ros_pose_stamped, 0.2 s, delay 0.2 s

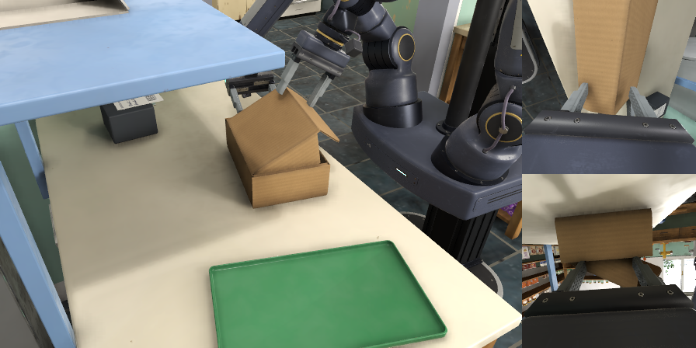R 477 -121 87, 13 94 -32, -99 14 0, 80. L 422 -38 145, 49 -7 -87, 86 -12 49, 71. Base. Camera 830 719 542, -32 -75 -58, -92 40 -1
right_pose: {position: {x: 0.4770, y: -0.1210, z: 0.0873}, orientation: {x: -0.534, y: 0.613, z: 0.383, w: 0.440}}
right_gripper: {position: 0.0802}
left_pose: {position: {x: 0.4222, y: -0.0378, z: 0.1451}, orientation: {x: 0.730, y: 0.635, z: 0.167, w: 0.191}}
left_gripper: {position: 0.0707}
base: {forward: 0.0000, left: 0.0000, turn_left: 0.000}

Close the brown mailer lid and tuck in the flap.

right_pose: {position: {x: 0.4766, y: -0.1207, z: 0.0811}, orientation: {x: -0.535, y: 0.619, z: 0.378, w: 0.433}}
left_pose: {position: {x: 0.4528, y: -0.0414, z: 0.1285}, orientation: {x: 0.729, y: 0.635, z: 0.168, w: 0.192}}
left_gripper: {position: 0.0709}
